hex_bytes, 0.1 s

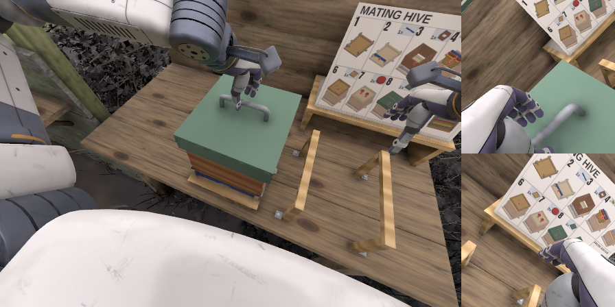R 379 310 265, 0 100 0, 41 0 91, 96, tips 15 -12 123, 21 106 124, 4 106 125, -12 107 122, -28 104 102. L 35 287 353, 2 100 5, -58 5 -81, 43, tips 15 -18 124, 21 -76 126, 4 -76 126, -13 -77 122, -28 -78 109. Base. Head 19 57. Camera 572, 0 84 55, 100 0 0

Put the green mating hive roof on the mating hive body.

80080080080080080000080080080080080080080080080080080080080080080074287A76C80080080005380085F7FB80079C7FC80079D8028067B38027FA7AF7DD800800800800800
